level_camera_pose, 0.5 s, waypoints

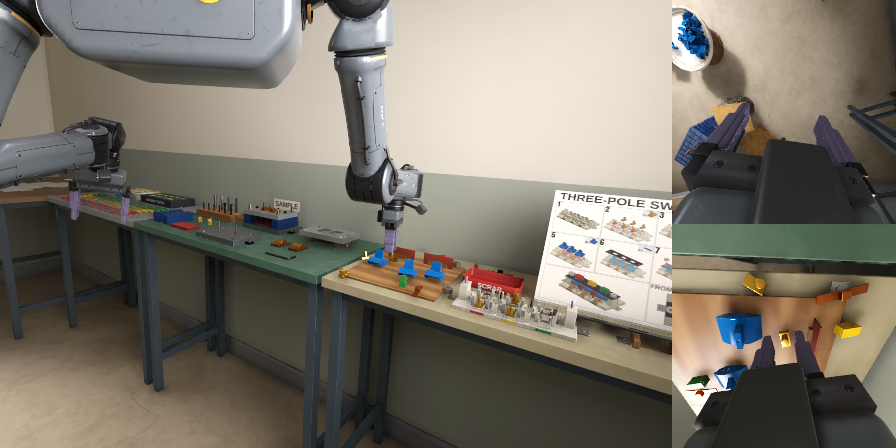R 187 290 1063, 0 100 0, 36 0 93, 31. L -591 193 872, -21 97 10, 90 15 41, 94. Base. Camera 334, 1 21 98, 100 -5 0
R547572516500600500536500593031 L352548468479597510590515541094 B500500500

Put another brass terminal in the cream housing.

R547579516
